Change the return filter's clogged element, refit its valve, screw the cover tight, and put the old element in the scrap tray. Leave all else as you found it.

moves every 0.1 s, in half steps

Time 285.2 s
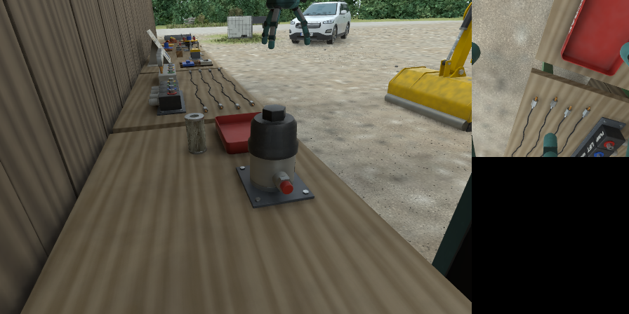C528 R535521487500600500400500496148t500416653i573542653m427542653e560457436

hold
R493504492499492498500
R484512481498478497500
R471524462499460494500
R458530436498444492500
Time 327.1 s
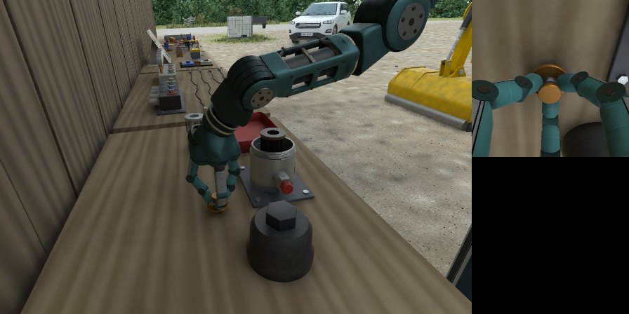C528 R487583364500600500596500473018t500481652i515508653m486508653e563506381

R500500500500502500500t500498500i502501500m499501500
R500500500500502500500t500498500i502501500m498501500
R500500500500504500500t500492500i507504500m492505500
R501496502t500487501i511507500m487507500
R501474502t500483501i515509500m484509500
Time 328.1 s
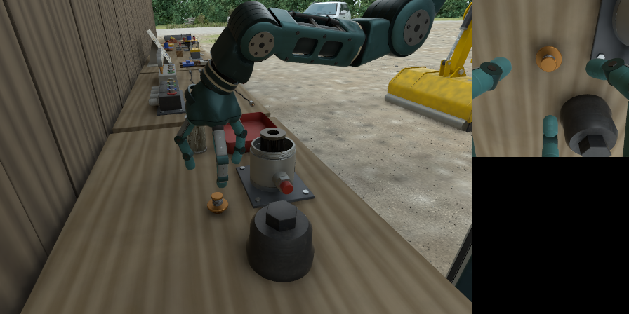C528 R488562365499600500596501471091t500444653i546526653m455526653e567508383

R541428535501504497500t500492499
R558448551499508498500
R570472562500510500500i502501500m498501500
R577486565502510499500
R578494567502512499500
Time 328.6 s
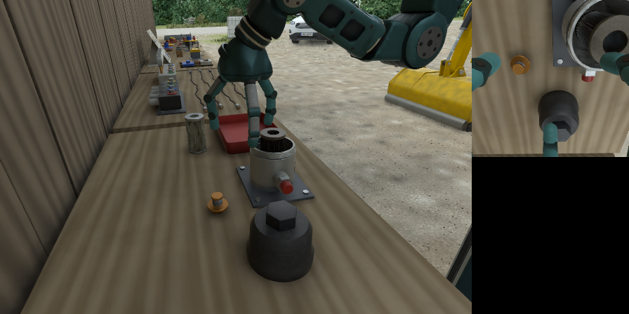C528 R504550379499600500594501465111t500436652i555532652m445532652e580515390

R573496563501514497500
R557498549501512497500
R539498535502508499500
R521500518
R506500506
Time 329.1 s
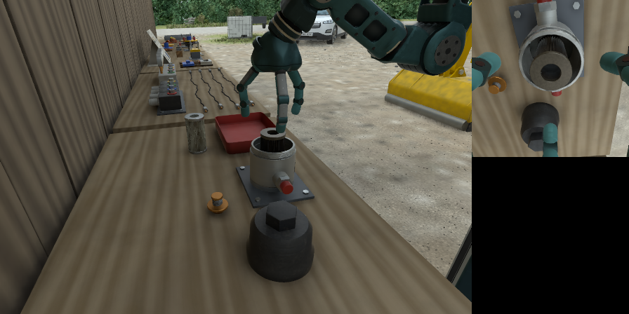C528 R518549390500600500590500457111t500436652i555532652m445532653e592519394

hold
hold
R500516500t500504501i497498500m502499500
R500530500t500510501i492496500m507496500
R500542500t500513500i489494500m510494500
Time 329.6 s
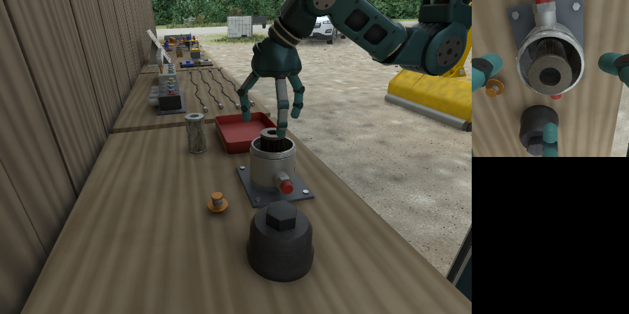C528 R518552390500600500590500457105t500440653i553530652m447531653e594519395

R498544501t500509500i489494500m510494500
R498536501i489494500m510494500
R500524500t500503500i490494500m510494500
R500512500t500504500i490494500m510494500
R500504500t500509500i490494500m510494500
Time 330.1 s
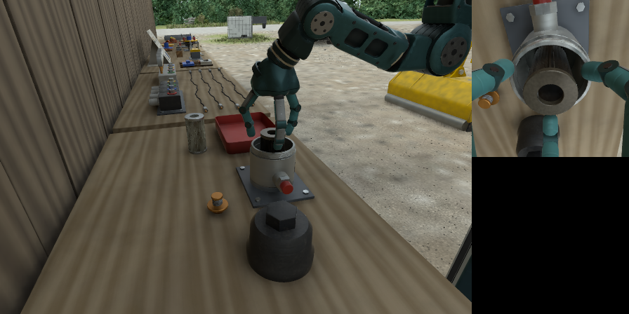C528 R517560390500600500590500457074t500451653i537521652m462522653e596519395

Rt500512500i490494500m511494500
Rt500512500i490494500m511494500
Rt500512500i491495500m510494500
Rt500512500i501500500m500500499
Rt500501499i496498498m504498498
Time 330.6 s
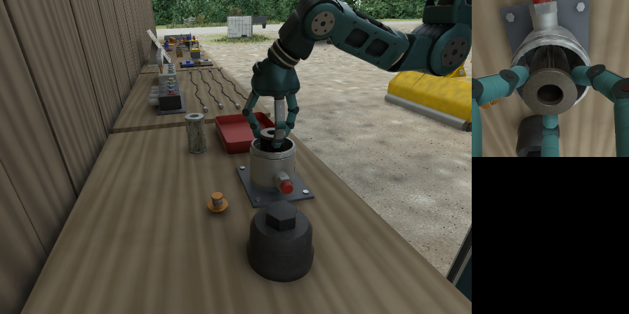C528 R517560390500600500590500457051t500466653i529517654m471517654e596519395

Rt500504498i489494496m511494496
R500498500t500508496i481489493m518490493
R500482500t500512496i480489492m520489492
R500460500
R500436500m519490493
